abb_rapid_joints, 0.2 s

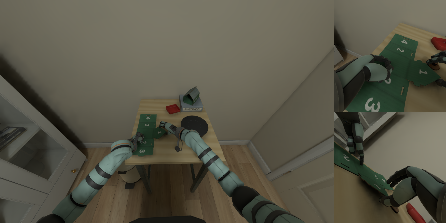R joints 32 13 -24 80 72 -30 -36, 580 4 26, 43 48 -77, 51 57 64, 35, tips 13 16 104, 18 63 105, 4 63 105. L joints 22 25 -28 109 32 -78 128, 514 101 18, 32 -70 -64, -73 -61 31, 0, tips 28 -65 79, 24 -92 102, 4 -33 54. Torso joints 240. Base. Camera 148 -4 572, 74 -3 -67, -4 -100 0
T_ROB_R: MoveAbsJ [32.1,13.2,-24.5,80.1,71.7,-29.6,-35.7], vmax, fine, tool0;
T_ROB_R: g_MoveTo 34.7;
T_ROB_R: Set_thumb [12.7,15.8,104.2];
T_ROB_R: Set_index [17.7,63.1,105.4];
T_ROB_R: Set_middle [3.5,63.1,105.1];
T_ROB_L: MoveAbsJ [22.0,24.6,-28.3,109.2,31.8,-78.3,128.3], vmax, fine, tool0;
T_ROB_L: g_MoveTo 0.0;
T_ROB_L: Set_thumb [27.6,-65.3,79.1];
T_ROB_L: Set_index [23.9,-92.2,101.7];
T_ROB_L: Set_middle [4.4,-33.3,54.1];
Set_torso [240.5];
Set_base [0.0,0.0,0.0];

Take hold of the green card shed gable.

T_ROB_R: MoveAbsJ [34.8,15.9,-25.9,80.1,79.1,-33.4,-37.2], vmax, fine, tool0;
T_ROB_R: g_MoveTo 25.8;
T_ROB_R: Set_thumb [12.8,20.0,104.2];
T_ROB_R: Set_index [17.7,58.7,105.4];
T_ROB_R: Set_middle [3.5,58.8,105.1];
T_ROB_L: MoveAbsJ [22.0,24.5,-28.1,108.9,32.7,-78.9,128.5], vmax, fine, tool0;
T_ROB_L: Set_index [17.9,-90.4,102.7];
T_ROB_L: Set_middle [4.4,-33.3,54.0];
Set_base [0.0,0.2,0.0];
